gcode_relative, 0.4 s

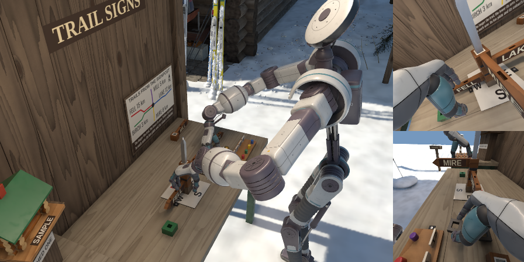R 541 26 63, -49 9 -87, 20 98 -1, 21, tips 21 27 153, 23 83 155, 9 55 79. L 529 420 154, 1 0 -100, -100 -9 -1, 63, tips 22 -16 153, 30 -99 155, 6 -99 155. Base. Camera -112 1559 1347, 38 -74 -56, -90 -43 -3

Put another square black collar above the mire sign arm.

T1 G91 G1 X-50.5 Y35.4 Z50.6 A0.0 B0.1 C-15.2 S5.9
T1 M100 (thumb) 1.4 8.1 -2.0
T1 M100 (index) 2.0 -7.3 -2.2
T2 G91 G1 X0.0 Y0.0 Z0.0 A0.0 B0.0 C0.0 S62.5
